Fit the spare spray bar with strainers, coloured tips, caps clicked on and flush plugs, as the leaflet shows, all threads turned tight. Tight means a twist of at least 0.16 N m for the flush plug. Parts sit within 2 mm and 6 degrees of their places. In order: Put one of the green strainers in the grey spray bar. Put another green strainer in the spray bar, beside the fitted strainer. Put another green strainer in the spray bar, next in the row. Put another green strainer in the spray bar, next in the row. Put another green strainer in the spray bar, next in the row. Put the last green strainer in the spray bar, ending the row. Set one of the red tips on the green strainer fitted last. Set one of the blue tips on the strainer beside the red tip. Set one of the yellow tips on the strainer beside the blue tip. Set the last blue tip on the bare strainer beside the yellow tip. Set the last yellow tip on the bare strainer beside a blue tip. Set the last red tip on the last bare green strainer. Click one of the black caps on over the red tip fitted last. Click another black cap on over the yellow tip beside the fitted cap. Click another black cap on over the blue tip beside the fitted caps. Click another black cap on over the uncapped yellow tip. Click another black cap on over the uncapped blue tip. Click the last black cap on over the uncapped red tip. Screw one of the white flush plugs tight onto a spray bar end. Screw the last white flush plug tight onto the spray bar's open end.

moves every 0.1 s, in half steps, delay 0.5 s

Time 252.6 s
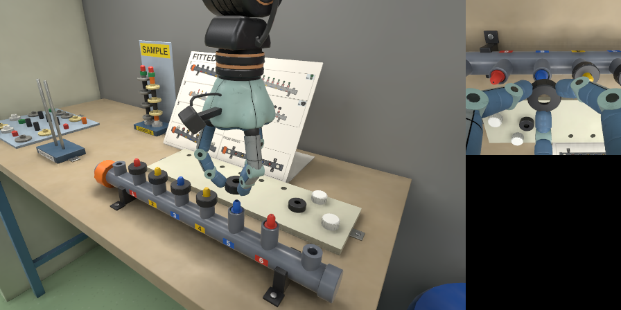C526 R503553338500600500460500591028t500479646i520511646m480511646e454433296

R502536498
R500532500
R500528500
R500524500
R500520500
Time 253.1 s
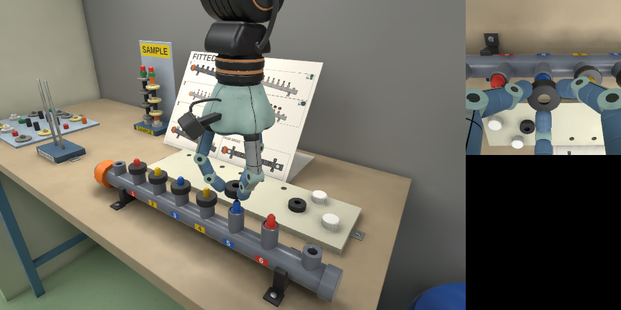C526 R503557338500600501459499591028t500479646i520511646m480511646e455434297

R500520500
R500518500
R500518500
hold
R500512500500500500500
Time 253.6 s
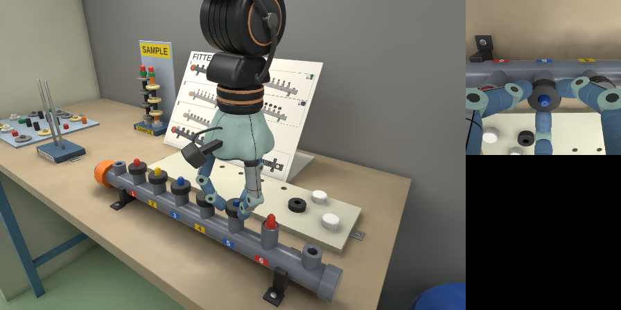C526 R503564338500600501459499591028t500479646i520511646m480511646e459437300

R500502500
R500492500
R500492500
hold
hold
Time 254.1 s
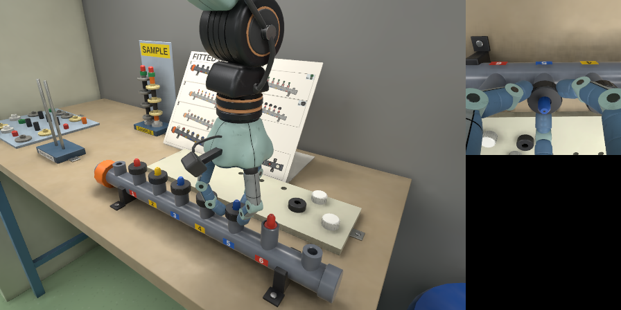C526 R503566338500600502460499591028t500479646i520512645m480512646e459438301

Rt500505498i493496497m508496497
Rt500501500i499500500m501500500
Rt500498500i502501500m498501500
Rt500496500i503502500m497502500
Rt500493500i505503500m495503500
Rm496502500
Rt500496500i502501500
hold
